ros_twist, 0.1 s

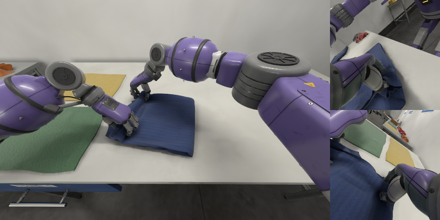R 611 107 821, 0 -2 -100, 21 98 -2, 22, tips 16 32 122, 21 68 124, 4 71 124, -13 69 122. L 428 148 821, 0 0 -100, 21 98 0, 10, tips 17 -41 120, 21 -64 123, 4 -68 124, -12 -68 122. Base. Head 0 46. Camera 205 0 1159, 70 0 -72, 0 -100 0

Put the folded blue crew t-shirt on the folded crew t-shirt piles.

right_twist: {linear: {x: -0.001, y: -0.009, z: 0.002}, angular: {x: 0.00, y: 0.00, z: 0.00}}
right_gripper: {position: 0.001}
right_thumb: {thumb_x: 0.000, thumb_y: 0.000, thumb_z: 0.000}
right_index: {index_x: 0.001, index_y: -0.017, index_z: -0.002}
right_middle: {middle_x: 0.000, middle_y: -0.020, middle_z: -0.001}
right_ring: {ring_x: 0.000, ring_y: -0.019, ring_z: 0.000}
left_twist: {linear: {x: 0.000, y: -0.010, z: -0.002}, angular: {x: 0.00, y: 0.00, z: 0.00}}
left_gripper: {position: 0.000}
left_thumb: {thumb_x: 0.000, thumb_y: 0.000, thumb_z: 0.000}
left_index: {index_x: 0.000, index_y: 0.000, index_z: 0.000}
left_middle: {middle_x: 0.000, middle_y: 0.000, middle_z: 0.000}
left_ring: {ring_x: 0.000, ring_y: 0.011, ring_z: 0.000}
cmd_vel: {linear: {x: 0.000, y: 0.000}, angular: {z: 0.00}}
head: {pan: 0.00, tilt: 0.00}
